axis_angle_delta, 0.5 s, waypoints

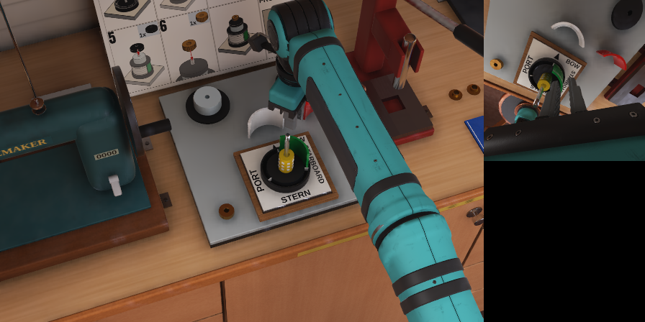R 765 109 139, -1 0 -100, 78 -62 0, 15. Camera -4 323 1222, 54 -8 -84, -17 -99 -1

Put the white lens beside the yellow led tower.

position: 7.5 3.8 -3.4; rotation: 0.00 -0.01 1.00 45.0; gripper: 2.9
